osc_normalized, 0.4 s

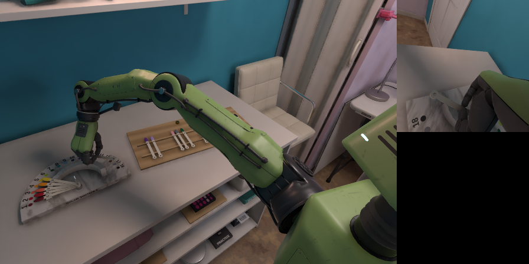R 505 -535 89, -6 -13 -99, 51 85 -15, 0, tips 17 35 106, 19 55 108, 6 43 70, -10 40 62. Base. Camera 362 70 659, -26 -73 -64, -95 30 4

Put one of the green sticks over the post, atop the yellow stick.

[0.008, -0.001, -0.005, 0.001, 0.004, 0.000, 1.00, 0.000, 0.000, 0.000, 0.000, 0.000, 0.000, 0.000, 0.000, 0.000, 0.000, 0.000, 0.000, 0.557, 0.000, 0.000]
